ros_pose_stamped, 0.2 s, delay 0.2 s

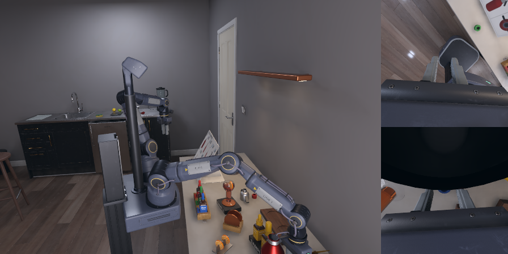R 460 -644 35, 0 0 -100, 3 100 0, 44. L 241 409 328, 1 0 -100, 50 -87 0, 25. Base. Camera -149 -1201 808, 33 91 -26, 94 -35 -4
right_pose: {position: {x: 0.4597, y: -0.6443, z: 0.0352}, orientation: {x: -0.017, y: -1.000, z: -0.002, w: 0.000}}
right_gripper: {position: 0.0440}
left_pose: {position: {x: 0.2407, y: 0.4095, z: 0.3281}, orientation: {x: 0.966, y: 0.257, z: 0.003, w: 0.002}}
left_gripper: {position: 0.0250}
base: {forward: 0.0000, left: 0.0000, turn_left: 0.000}

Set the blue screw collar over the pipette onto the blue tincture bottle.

right_pose: {position: {x: 0.4603, y: -0.6444, z: 0.0154}, orientation: {x: -0.017, y: -1.000, z: -0.001, w: 0.000}}
left_pose: {position: {x: 0.2408, y: 0.4094, z: 0.3281}, orientation: {x: 0.966, y: 0.257, z: 0.002, w: 0.002}}
base: {forward: 0.0000, left: -0.0001, turn_left: 0.000}
